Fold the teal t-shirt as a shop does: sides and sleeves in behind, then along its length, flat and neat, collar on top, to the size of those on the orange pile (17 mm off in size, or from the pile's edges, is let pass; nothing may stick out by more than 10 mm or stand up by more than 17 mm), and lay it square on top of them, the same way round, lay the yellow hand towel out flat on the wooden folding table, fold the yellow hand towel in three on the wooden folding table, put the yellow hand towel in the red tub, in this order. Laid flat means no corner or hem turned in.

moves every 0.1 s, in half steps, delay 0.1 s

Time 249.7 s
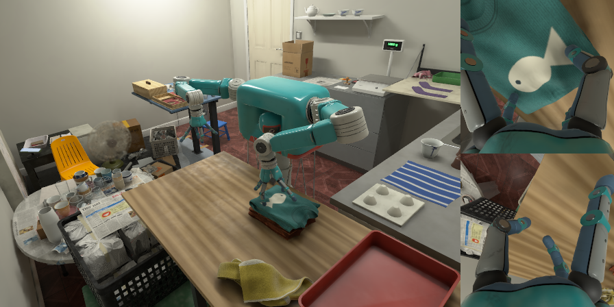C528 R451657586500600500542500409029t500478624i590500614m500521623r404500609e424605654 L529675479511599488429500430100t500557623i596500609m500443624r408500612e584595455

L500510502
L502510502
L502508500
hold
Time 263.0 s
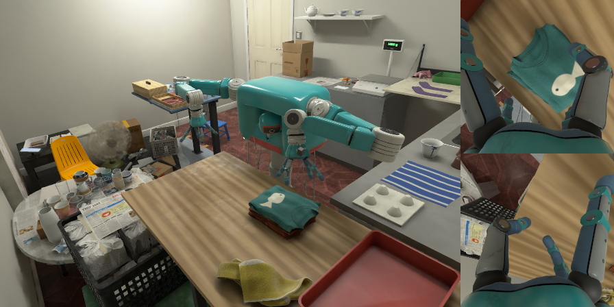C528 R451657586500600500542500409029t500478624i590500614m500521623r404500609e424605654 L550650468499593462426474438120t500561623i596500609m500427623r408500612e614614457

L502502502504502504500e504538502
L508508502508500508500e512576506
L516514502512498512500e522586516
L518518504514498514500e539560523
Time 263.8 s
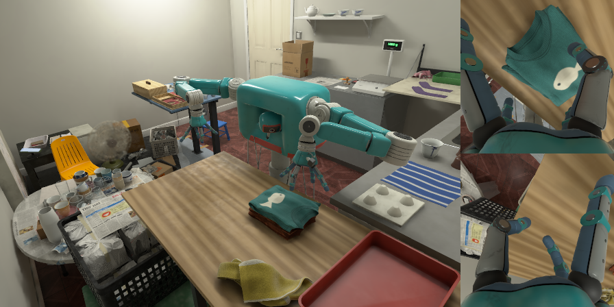C528 R451657587500600500542500409029t500478624i590500614m500521623r404500609e424605654 L554658470483596480431474432120t500561623i596500609m500427623r408500612e633621466

L506534502516500518500e545550535
L504536500510500516500e533556533
L504536502506500516500
L504538502504498516500
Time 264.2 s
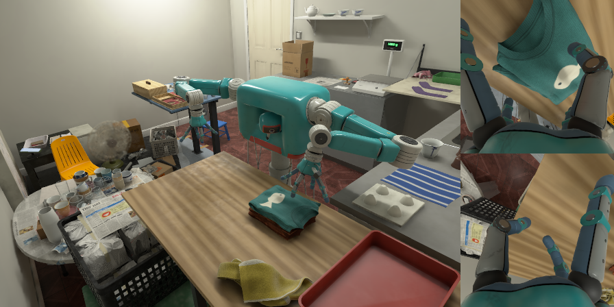C528 R451657586500600500542500409029t500478624i590500614m500521623r404500609e424605654 L555665470472595488434472430120t500561623i596500609m500427623r408500612e639630472

L502536502504498514500
L502534502504500512500
L502530502504500510500
L502524500502500508500
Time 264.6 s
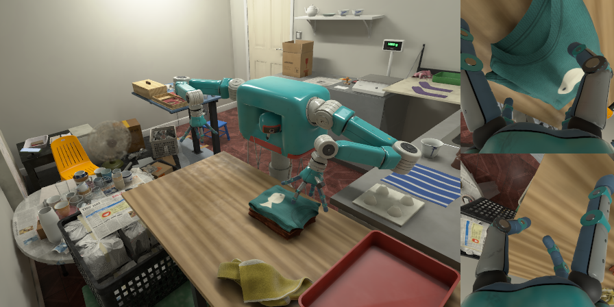C528 R451657586500600500542500409029t500478624i590500614m500521623r404500609e424605654 L555673470463592491438468428120t500561623i596500609m500427623r408500612e644640480

L500512500
hold
hold
hold
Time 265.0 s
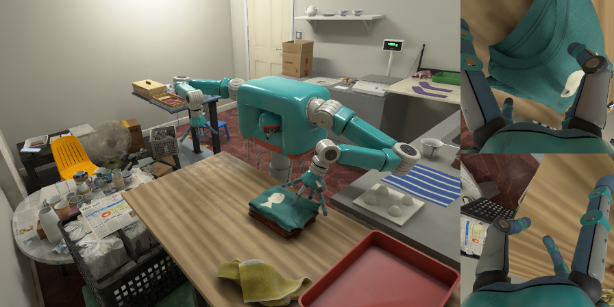C528 R451657586500600500542500409029t500478624i590500614m500521623r404500609e424605654 L555675470460591492439467428120t500561623i596500609m500427623r408500612e646643483

L498498496
L496498492500500502500
L494498488
L494498486
L494498482
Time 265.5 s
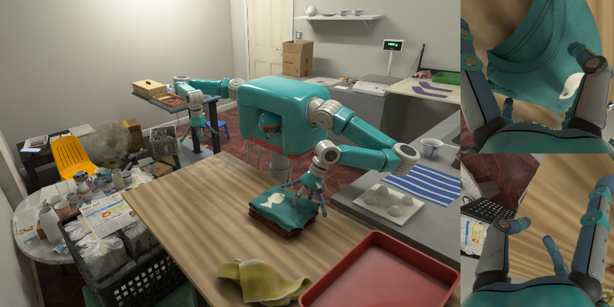C528 R451657586500600500542500409029t500478624i590500614m500521623r404500609e424605654 L554675468459591492439466428120t500561623i596500609m500427623r408500612e645643482

L496500482502498500500
L498500484
L500498482
L504498480m500502501
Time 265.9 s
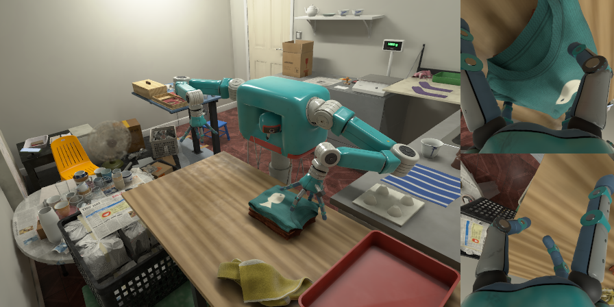C528 R451657586500600500542500409029t500478624i590500614m500521623r404500609e424605654 L553676464460591493440467427122t500561623i596500609m500425622r408500612e644643480

L510498480m500502502
L514498482m500503502
L514498484m500503502
L512498484m500504502
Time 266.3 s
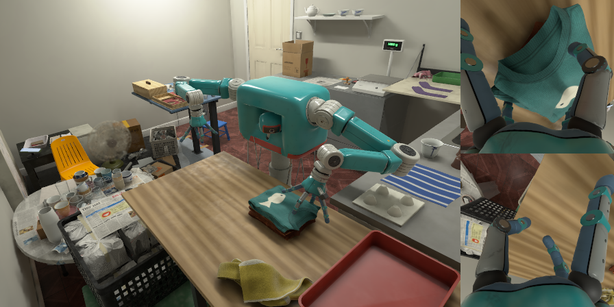C528 R451657587500600500542500409029t500478624i590500614m500521623r404500609e424605654 L555676460460591492440467427121t500561623i596500609m500426623r408500612e645643481

L510500486m500503500
L510500490m500498498
L508498492m500494496
Lm500495497
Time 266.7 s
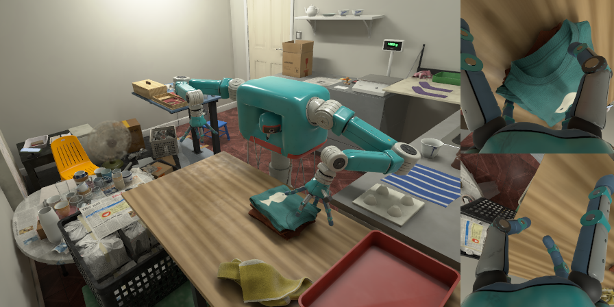C528 R451657586500600500542500409029t500478624i590500614m500521623r404500609e424605654 L557676457460591492440467427120t500561623i596500609m500428623r408500612e646642482

Lm500499499
Lm500501501
Lm500502501
Lm500501501
L508494506
L518488518
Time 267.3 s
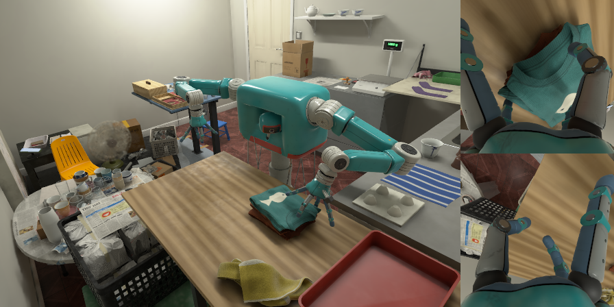C528 R451657586500600500542500409029t500478624i590500614m500521623r404500609e424605654 L557676457459591492440467427122t500561623i596500609m500426622r408500612e646642482

L518480522498502498500
L510472516496502492500
L498462510496502486500
L490452508494502484500
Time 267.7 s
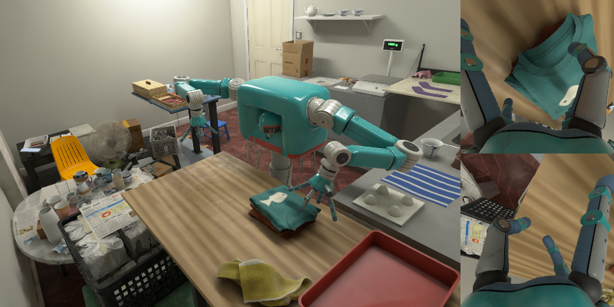C528 R451657587500600500542500409029t500478624i590500614m500521623r404500609e424605654 L560672460462592491438467428122t500561623i596500609m500426622r408500612e648640484

L486448512494502482500
L484448514494500482500
L482450514494500480500
L478452516496500480500
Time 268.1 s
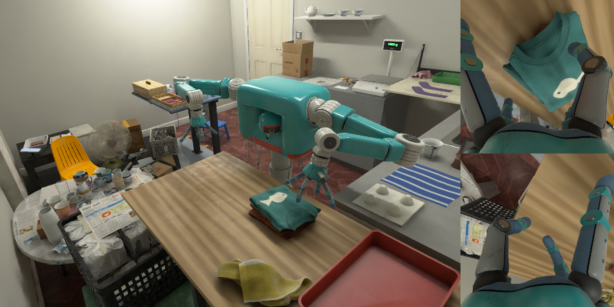C528 R451657586500600500542500409029t500478624i590500614m500521623r404500609e424605654 L557662462473596487434472430122t500561623i596500609m500426622r408500612e642628474

L476454517496500482500
L478460516496500484500
L478464516496500486500
L476466517496500486500
